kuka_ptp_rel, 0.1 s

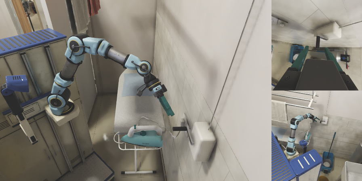R joints 45 25 -23 85 -31 32 -7, 410 -793 1274, -8 -76 -65, -52 -52 67, 58. Torso joints 740. Camera -132 -1097 1846, 58 56 -59, 69 -72 -1

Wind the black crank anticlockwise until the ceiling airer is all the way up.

PTP_REL {A1 1.49, A2 1.48, A3 0.46, A4 -0.89, A5 0.67, A6 -1.07, A7 -0.73}
